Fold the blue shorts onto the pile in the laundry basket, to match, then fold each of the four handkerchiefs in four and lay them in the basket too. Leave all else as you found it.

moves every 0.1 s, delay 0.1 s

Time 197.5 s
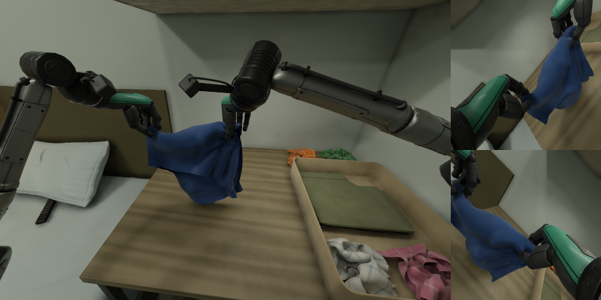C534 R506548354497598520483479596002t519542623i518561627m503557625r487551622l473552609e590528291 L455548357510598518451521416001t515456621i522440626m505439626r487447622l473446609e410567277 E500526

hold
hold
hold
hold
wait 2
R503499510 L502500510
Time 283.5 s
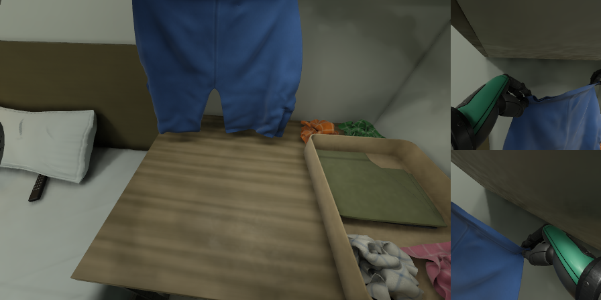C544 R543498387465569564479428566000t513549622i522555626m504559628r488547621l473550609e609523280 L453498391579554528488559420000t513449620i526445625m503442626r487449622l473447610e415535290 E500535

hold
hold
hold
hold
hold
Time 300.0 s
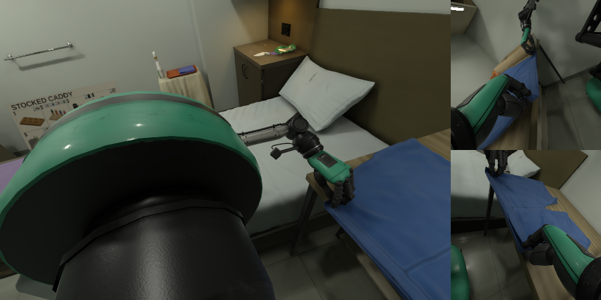C542 R586616228490599510553496585000t510552621i522551625m501561629r488547621l473549609e565548120 L569616314518593467456538581000t514448619i527445625m504442626r487449622l473447610e471578338 E572540

hold
hold
hold
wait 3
E499500
E488500
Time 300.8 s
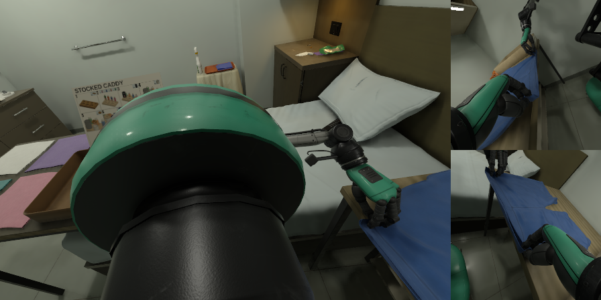C541 R585616217492599512564496577000t510552621i522551625m501561629r488547621l473549609e550548113 L580616304513593465468538587000t514448619i527445626m504442626r487449622l473447610e486579342 E580540

E466500
E435500
E404500
E376500
E355500
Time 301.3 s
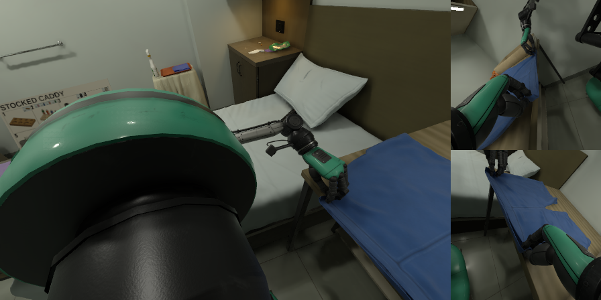C543 R586615240489599509540496592000t510552621i522551625m501561629r488547621l473549609e581547130 L556615322522593470444538574000t514448619i527445626m504442626r487449622l473447610e455578332 E563540

L499500500 E342500
E337500
E341500
E355500
R501500500 E376500
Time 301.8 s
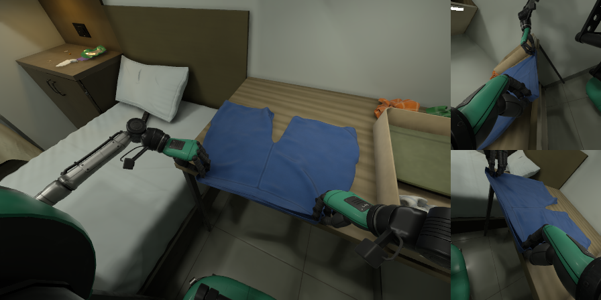C548 R552613296486599498460496591000t510552621i522551625m501561629r488547621l473549609e630545218 L471613330537593496408538509000t514448619i527445626m504442626r487449622l473447610e396576262 E516540

E405500
E438501
hold
hold
hold
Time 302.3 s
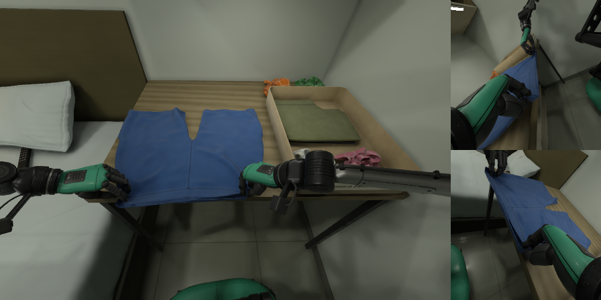C548 R521613309488599492426496568000t510552621i522551625m501561629r488547621l473549609e624545269 L433613308536593511412538471000t514448619i527445626m504442626r487449622l473447610e392575216 E492540

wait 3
R501500499 L499499499500501500500
R502500495500497500500 L500499496500503501500
R502501491499495499500 L501500492500505502500
R503502489499494499500 L502501490500507502500
R503502488499493499500 L502500490499507501500
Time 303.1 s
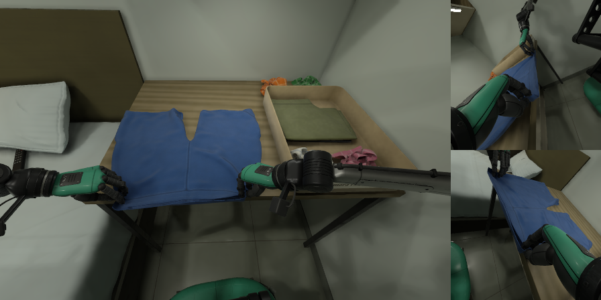C548 R521613308489599491424497564000t510552621i522551625m501561629r488547621l473549609e624544269 L433613305535593510411536474000t514448619i527445626m504442626r487449622l473447610e392575215 E491540

R503502488498493498500 L501500491499507501500
R503501489498494498500i497481491 L501500491500506502500
R502501493499496499500t508517491i498487494m503485493r500503501l499503500 L500500494500504501500
R502500497t506499499i498498498m503492495r500508501l499507500
Rt505486503i499506500m503496497r500508500l500510500
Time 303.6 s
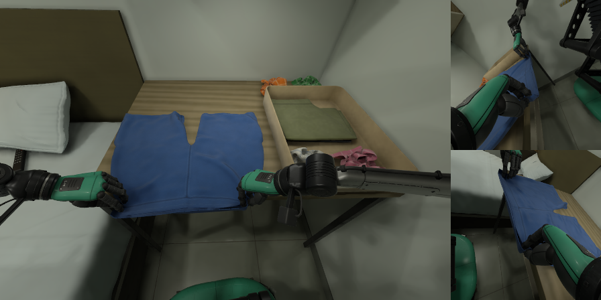C548 R522614302492599489417500556000t510551621i522552625m501561629r488548621l472550609e624544268 L434613301534594506408534483000t514448619i527444626m504441626r487449622l473447610e391574215 E491540

Rt505483504i498507500m502497497r500508500l500507500
Rt506482505i499504500m502496497r500505500l500505500
Rt503490502i499502500l500503500
Rt500498500
Rt499500499i500502500m499503500r500503500l500503500
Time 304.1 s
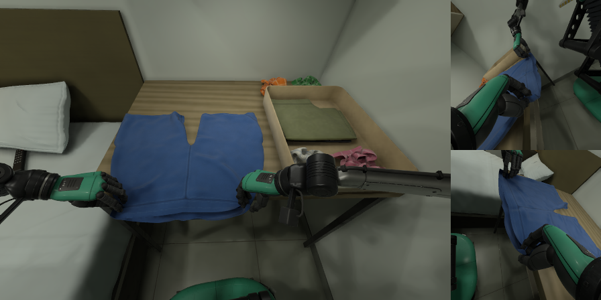C548 R522614302492599488417500556011t516533625i521559626m505558625r488558622l472560609e625543268 L434613301534594506408534483000t514448619i527445626m504441626r487449622l473447610e391574215 E491540

Rt499499499i500504499m499505500r500504500l500504500
Ri500504500
Ri500502500
Rt500497500i500503500m500503500r500504500l500503500
Rt500496500i500503500m500504500r500504500l500504500
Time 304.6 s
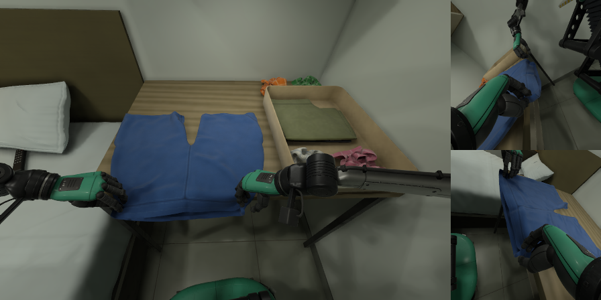C548 R522614302492599488417500556017t515531624i521563625m504562625r488562622l472564609e625543268 L434613301534594506408534483000t514448619i527445626m504441626r487449622l473447610e391574215 E491540

hold
Rr500502500
Rt500497500i500503500m500503500r500503500l500503500
Rt500496500i500504500m500504500r500504500l500504500
hold
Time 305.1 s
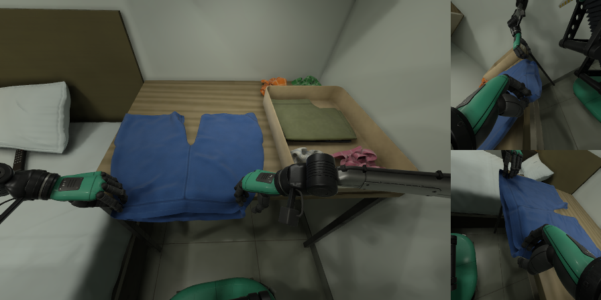C548 R522614302492599488417500556024t515527624i521567625m504567625r488567622l472569609e625543268 L434613301534594506408534483000t514448619i527445625m504441626r487449622l473447610e391574215 E491540

hold
R500498500t500497500i500503500m500502500r500503500l500503500
R500487501501500499500t500497500m500503500r500503500l500503500
R500475503502500499500t500497500i500503500r500503500l500503500
R500468504502500499500t500496500i500503500m500504500r500504500l500504500
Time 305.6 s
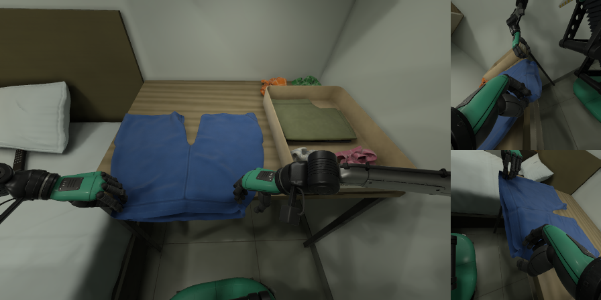C548 R522610302493599489417500556035t515522624i521572625m504572625r488572622l473574609e625543268 L434613301534594506408534483000t514448619i527445625m504441626r487449622l473447610e391574215 E491540

R499468505502500499500l500503500
R494470513504497501500t500495500i500504500m500505500r500505500l500505500
R488471521507494503500t500497500m500502500r500502500l500502500
R485472525508493504500t500495500i500505500m500505500r500505500l500505500e493495514
R485473526508493505500t500497500i500502500m500502500r500502500l500502500e493494514
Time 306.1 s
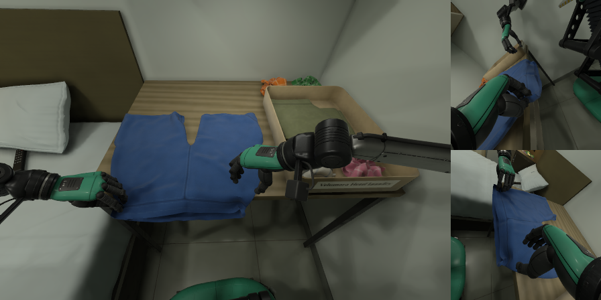C548 R519594309491600497414494551045t515517624i521577625m504577625r488577622l473580609e625539269 L434613301534594506408534483000t514448619i527445625m504441626r487449622l473447610e391574215 E491540

R486472526508492505500t500494500i500506500m500505500r500506500l500504500
R485474525508492505500t500498500i500502500m500502500r500502500l500502500
R481479525506491508500t500496500i500504500m500504500r500504500l500503500
R477486524505490510500m500502500l500502500
R476489524504490512500t500497500i500503500m500503500r500503500l500503500
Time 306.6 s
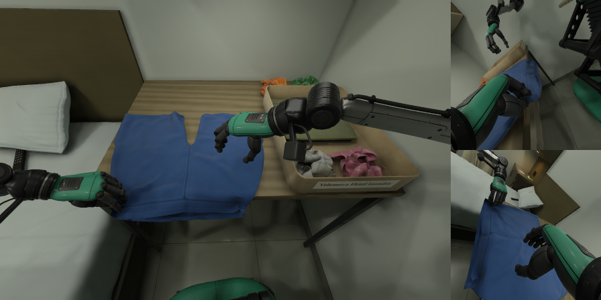C548 R509581323480598507409478535056t515512624i521582625m504582625r488583622l473585609e620538277 L434613301534594506408534483000t514448619i527445625m504441626r487449622l473447610e391574215 E491540

R476489524504490512500
R476489525504489512500t500498500i500502500m500502500r500502500
R477489523504490511500l500501500
R485494514502494507500
hold
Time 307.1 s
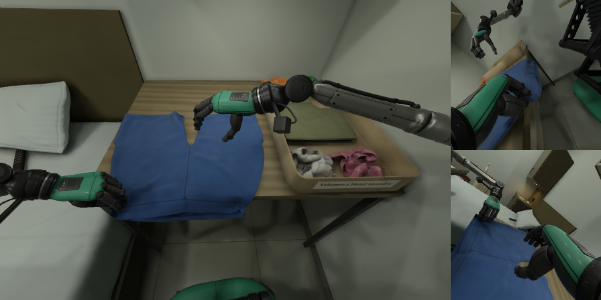C548 R496575335459591507411459517061t515509624i521585625m504585625r487586622l473588609e611543286 L434613301534594506408534483000t514448619i527445625m504441626r487449622l473447610e391574215 E491540

R500499500
L501499499
hold
hold
hold
hold
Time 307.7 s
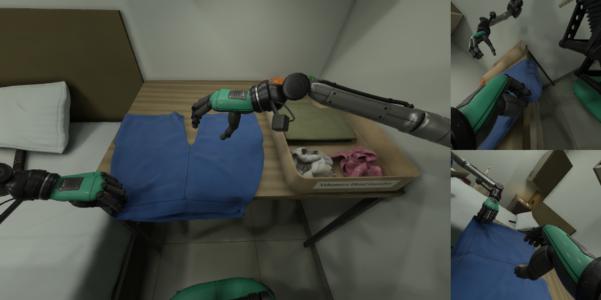C548 R496575336458591507411458516062t515509624i521585625m504585625r487586622l473588609e610544287 L434613301534594506408534483000t514448619i527445625m504441626r487449622l473447610e391574215 E491540

hold
R495501507497495501500
R489503514495491503500
R486503517493489504500
R486503517493489503500
R486502516493488503500
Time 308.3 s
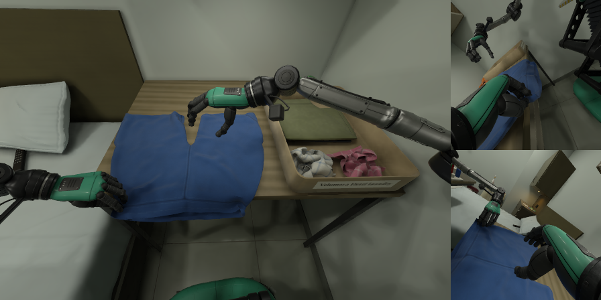C548 R492576340455589497411456509062t515508624i521585625m504585625r487586622l473588609e603549292 L434613301534594506408534483000t514448619i527445625m504441626r487449622l473447610e391574215 E491540

R486502516493489504500
R487502516493489504500
R487503517493489504500e460502516
R486503517494489504500
R487503515494490503500
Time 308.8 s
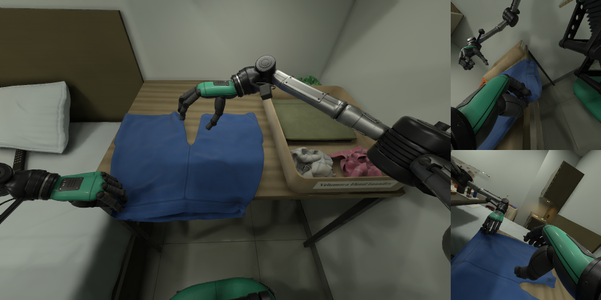C548 R484577348452584475414450497062t515508624i521585625m504585625r487586622l473588609e584553301 L434613301534594506408534483000t514448619i527445625m504441626r487449622l473447610e391574215 E491540

R492501509496494502500
R497500503
hold
hold
hold
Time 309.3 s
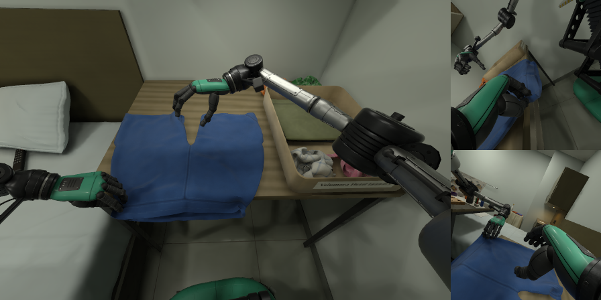C548 R481578351452581465416446491062t515508624i521585625m504585625r487586622l473588609e571553305 L434613301534594506408534483000t514448619i527445625m504441626r487449622l473447610e391574215 E491540

hold
hold
L501500500 B500500501
L502500500500501500500 B501500503
R500500500 L504499500 B502500505
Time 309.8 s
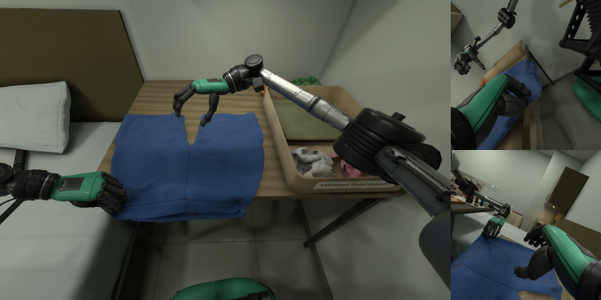C548 R481578351452581466416447491062t515508624i521585625m504585625r487586622l473588609e571553305 L434613301534594506408534483000t514448619i527445625m504441626r487449622l473447610e391574215 E491540

L505499501500502500500 B503500507
L506500501500502500500 B504500509
L508500501500502500500 B505501511
L509500500500503500500 B506501512
L510500500500503500500 B507500514
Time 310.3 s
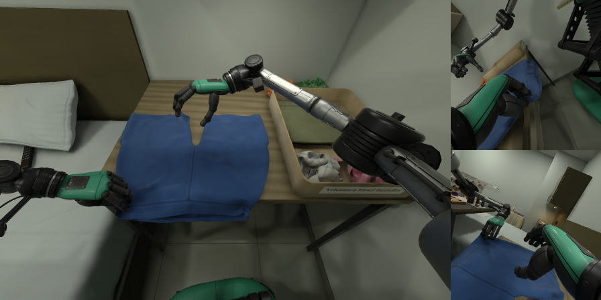C548 R481578351452581466416447491062t515508624i521585625m504585625r487586622l473588609e571553304 L438613301534594505407534487000t514448619i527445625m504441626r487449622l473447610e392575217 E491540

L511499501500503500500 B507500516
L513499502500504500500 B508501518
L514500500500504500500 B508501519
L514500500500504500500 B509500521
L515499500500504500500 B509500522
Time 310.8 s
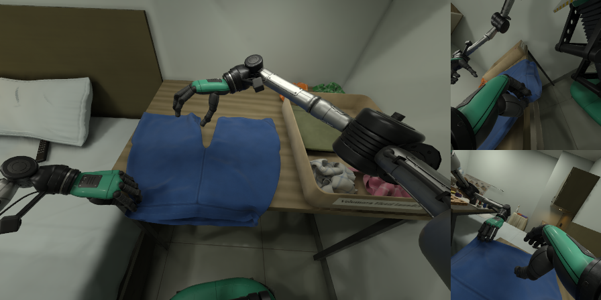C548 R481578351452581466416447491062t515508624i521585625m504585625r487586622l473588609e572553304 L444613301534594502406534493000t514448619i527445625m504441626r487449622l473447610e394577220 E491540

L516498500501505500500 B510501522
L517500500500505500500 B510501523
L517500500500505500500 B511501524
L517500499500505500500 B511501525
L517499499500505499500e503502508 B511501525
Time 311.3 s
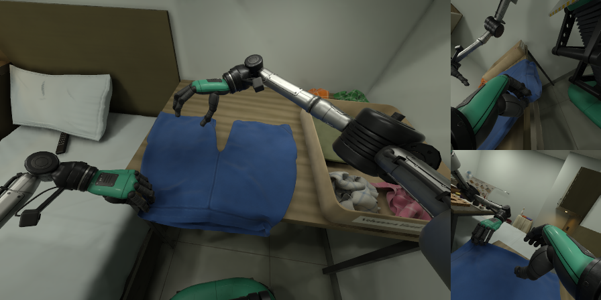C548 R481578351452581466416447491062t515508624i521585625m504585625r487586622l473588609e572553304 L453613302534594500406534501000t514448619i527445625m504441626r487449622l473447610e396580225 E491540

L517499498500505499500 B511501525
L517499498500505500500 B511501524
L517500498500505500500 B511501524
L517500497500505500500 B510500524
L516499497500504500500 B510500524
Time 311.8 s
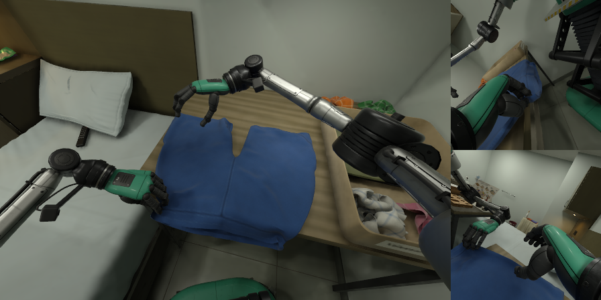C548 R481578351452581466416447491062t515508624i521585625m504585625r487586622l473588609e572553303 L462613301534594496407534510000t514448619i527445625m504441626r487449622l473447610e399582229 E491540

L516499497500504500500 B510501523
L515499497500504500500 B510501522
L514500497500504500500 B509501521
L513499497501504500500 B509501519
L513499496501504500500 B508501518
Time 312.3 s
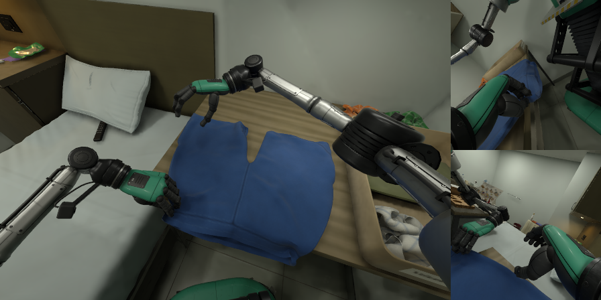C548 R481578351452581466416447491062t515508624i521585625m504585625r487586622l473588609e572553304 L470613299533594494407534517000t514448619i527445625m504441626r487449622l473447610e402584233 E491540

L512499497500504499500 B507500517
L510500497500503500500 B507500515
L509499497500502500500 B506500513
L508499498500502500500 B505500511
L506500498500502500500 B504500510
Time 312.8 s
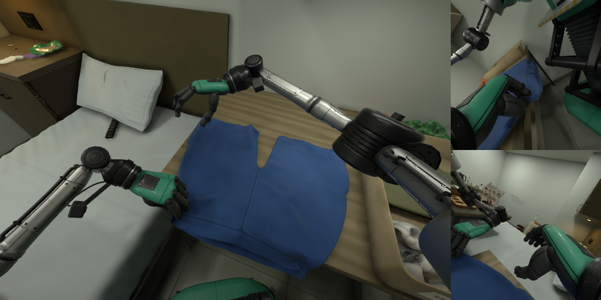C548 R481578351452581466416447491062t515508624i521585625m504585625r487586622l473588609e571553304 L476613297533594492409534522000t514448619i527445625m504441626r487449622l473447610e404585235 E491540

L505500498500502500500 B503501508
L503500499 B502501505
L502499499 B502500503
hold
hold
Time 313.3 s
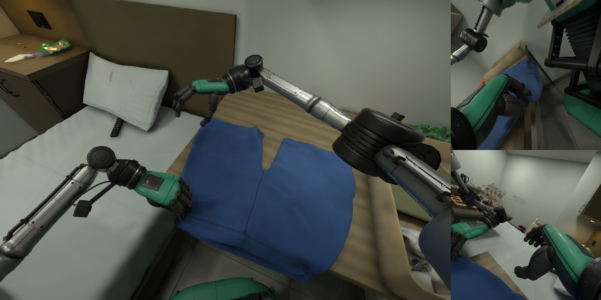C548 R481578351452581466416447491062t515508624i521585625m504585625r487586622l473588609e571553305 L478613297533594491409534524000t514448619i527445625m504441626r487449622l473447610e405586236 E491540

hold
hold
hold
hold
hold
E494501
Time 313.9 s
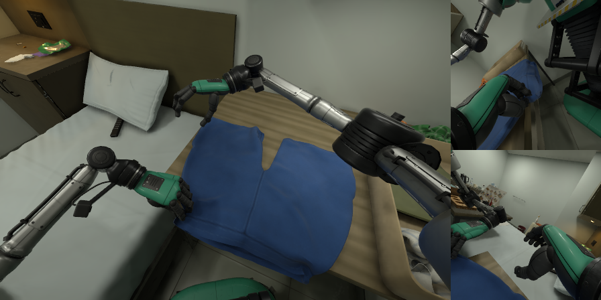C548 R481578351452581466416447491062t515508624i521585625m504585625r487586622l473588609e571553305 L478613297533594491409534524000t514448619i527445625m504441626r487449622l473447610e405586236 E491540

E476505
E457510
E451512
E464509
hold
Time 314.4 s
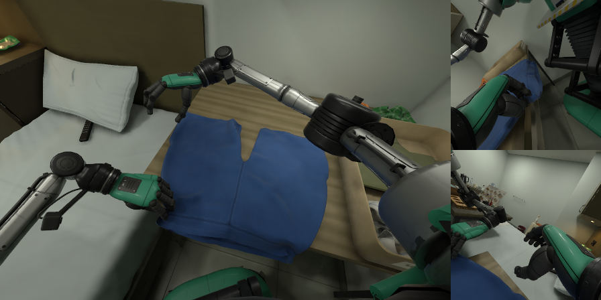C550 R462577347458581459418447478062t515508624i521585625m504585625r487586622l473588609e558552315 L467613292534594497407534510000t514448619i527445625m504441626r487449622l473447610e405585221 E482542

hold
hold
hold
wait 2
R500504509502506497500
R501508518505511493500
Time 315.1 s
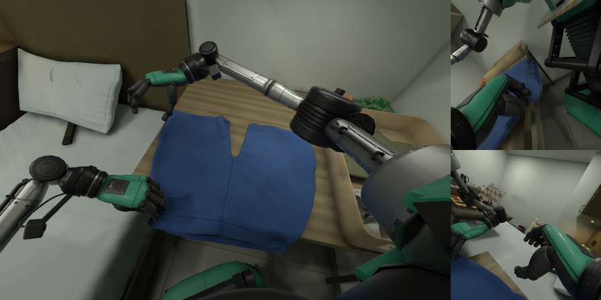C551 R457577345460581458419447475062t515508624i521585625m504585625r488586622l473588609e554552317 L465612291534594498406534506000t514448619i527445625m504441626r487449622l473447610e406585217 E480543

R501510522506513492500
R501510522506514492500
R500511521505514492500
R500510522506514492500
R500511522506513492500
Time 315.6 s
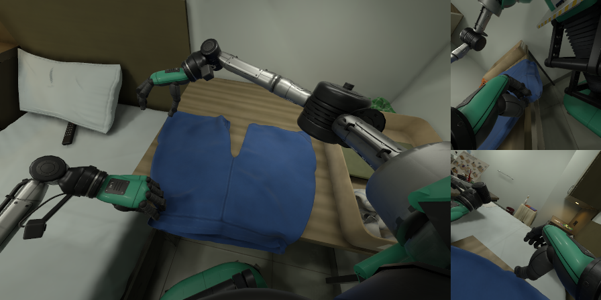C551 R457583357465590475408462493062t515508624i521585625m504585625r488586622l473588609e558550318 L465612291534594498406534506000t514448619i527445625m504441626r487449622l473447610e406585217 E480543

R500511522506513492500
R500511521506514491500e500489503
R500510521506514491500e498488503
R500512521504512492500e492490502
R499514521502511492500
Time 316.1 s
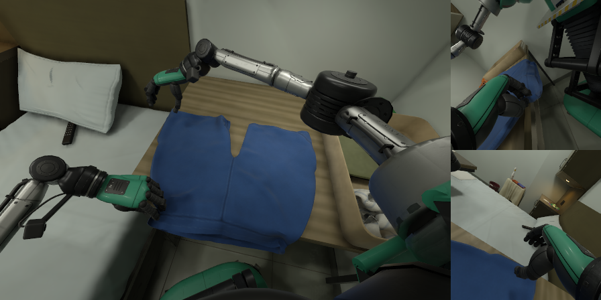C551 R457590370475597492404476513062t515508624i521585625m504585625r488586622l473588609e557545319 L465612291534594498406534506000t514448619i527445625m504441626r487449622l473447610e406585217 E480543

R499516521502511491500
R499516520502511491500
R499515520502511491500
R500515521501511491500
R499516521501511490500
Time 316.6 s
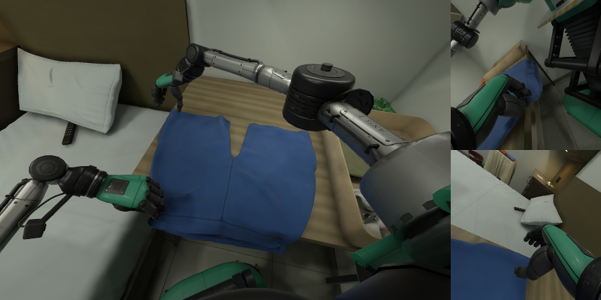C551 R457598381490599498406491532062t515508624i521585625m504585625r488586622l473588609e547542318 L465612291534594498406534506000t514448619i527445625m504441626r487449622l473447610e406585217 E480543

R499515519502511491500
R499509511502507494500
R500502504
hold
hold
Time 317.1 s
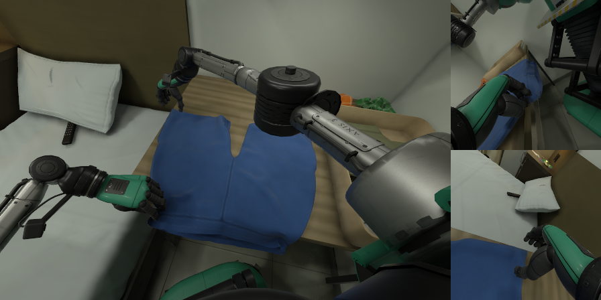C551 R458603387500600500410500543062t515508624i521585625m504585625r488586622l473588609e532542314 L465612291534594498406534506000t514448619i527445625m504441626r487449622l473447610e406585217 E480543

R500500500
hold
R500507498500501500500
R500522494500504500500
R501528492500505500500
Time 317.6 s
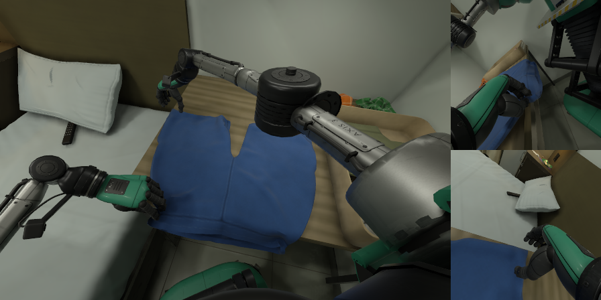C551 R458605387500600500410500544062t515508624i521585625m504585625r488586622l473588609e532543314 L465612291534594498406534506000t514448619i527445625m504441626r487449622l473447610e406585217 E480543

R500521495
R500511499
R499508499
R501506500
hold
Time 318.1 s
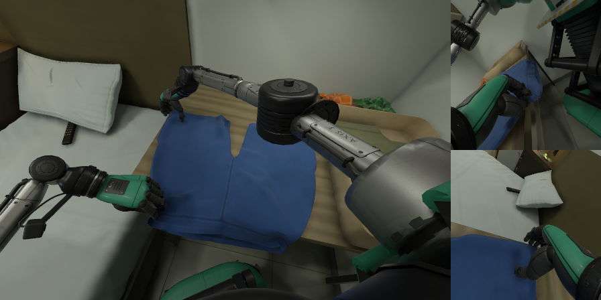C551 R458614385500600500412500547062t515508624i521585625m504585625r488586622l473588609e534547314 L465612291534594498406534506000t514448619i527445625m504441626r487449622l473447610e406585217 E480543

hold
R500500499t500501500i500499500m500499500r500498500l500498500
hold
Rl500499500
Ri500499500
Rt501503500r500497500l500497500
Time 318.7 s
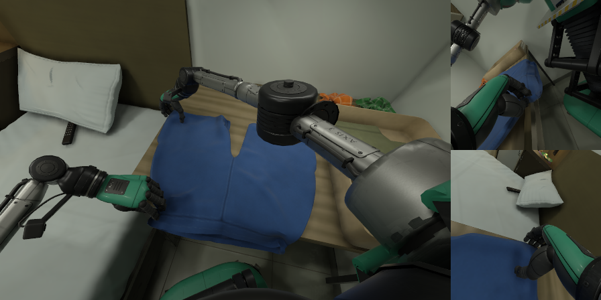C551 R458615385500600500412500547060t515509624i521584625m504584625r488584622l473586609e534548314 L465612291534594498406534506000t514448619i527445625m504441626r487449622l473447610e406585217 E480543

Rt501511500i500494500m500497500r500495500l500494500
Rt501519498i500490499m500495499r500495500
Rt501519497i500490499m500494499r500496500l500496500
Rt501512498i500492499m500493499r500494500l500495500
Rt500503500m500494500r500493500l500493500
Ri500498500l500495500
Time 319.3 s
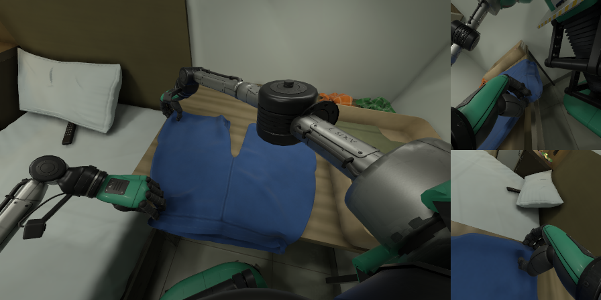C551 R458615385500600500412500547032t516529622i521573624m504578624r488578622l473579609e534548314 L465612291534594498406534506000t514448619i527445625m504441626r487449622l473447610e406585217 E480543

Rt499494502i500502501m500500501r500499500l499500500
Rt499489502i500506501m500503501r500505500l500505500
Rt499488502i500506501m500504501r500506500l500507500
Rl500505500
Rt500495500i500502500l500502500
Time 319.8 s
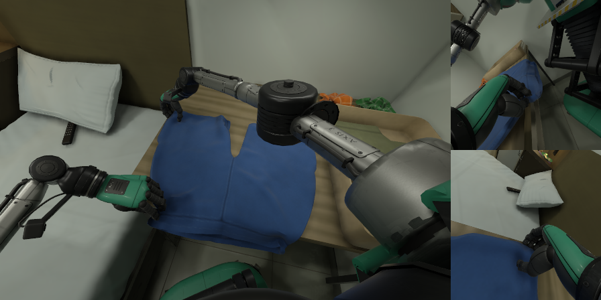C551 R458615385500600500412500547042t515520624i521576625m504577625r488577622l473579609e534548314 L465612291534594498406534506000t514448619i527445625m504441626r487449622l473447610e406585217 E480543

hold
hold
Rt500501500i500499500m500498500r500499500l500498500
Rt500504500m500499500r500495500l500496500
Rt501509499i500496500m500498500r500494500l500494500
Rt501511498i500495499m500497499l500495500
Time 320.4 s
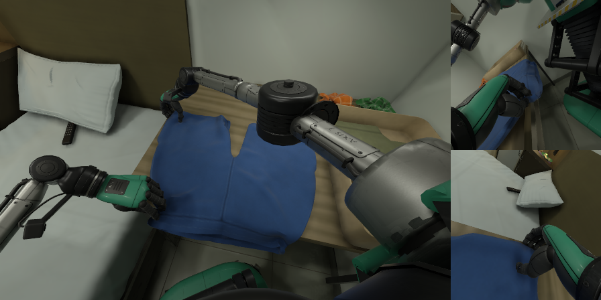C551 R458615385500600500412500547045t515518624i521577625m504577625r488576622l473578609e534548314 L465612291534594498406534506000t514448619i527445625m504441626r487449622l473447610e406585217 E480543

Rt501514497i500493499m500495499r500497500l500496500
Rt500509498r500497500l500497500
Rt500508499i500494500m500496500r500497500l500497500
Rt500502500i500497500r500496500l500497500
Rt500502500i500497500m500497500r500496500l500496500
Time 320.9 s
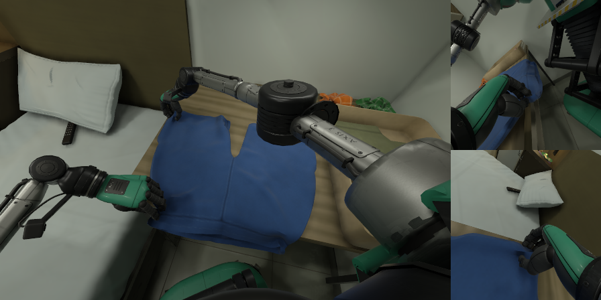C551 R458615385500600500412500547023t516533622i521569625m504572625r488570622l473572609e534548314 L465612291534594498406534506000t514448619i527445625m504441626r487449622l473447610e406585217 E480543

Rt500500501m500497500r500496500l500496500
hold
Rt500499501r500497500l500498500
Rt500503500i500497500m500497500l500498500
Rr500498500l500497500
Rt500508498i500494499m500496499r500498500
